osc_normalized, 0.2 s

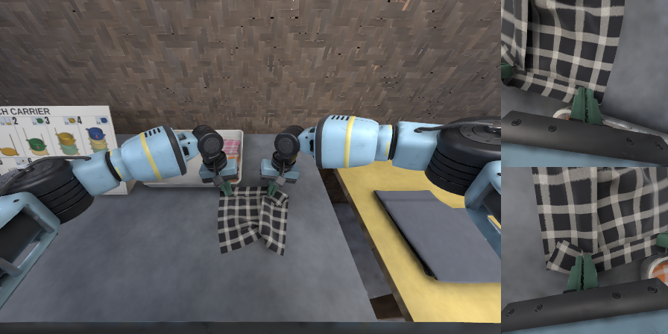R 540 -70 830, -9 18 -98, 1 98 18, 2. L 542 79 830, -9 -18 -98, -2 98 -18, 2. Base. Head 0 46. Camera 197 0 1304, 70 0 -72, 0 -100 0

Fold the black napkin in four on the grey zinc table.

[0.000, 0.000, 0.000, 0.007, 0.001, 0.002, 0.61, 0.000, 0.000, 0.000, 0.006, 0.002, 0.010, 0.60, 0.000, 0.000, 0.000, 0.000, 0.000]
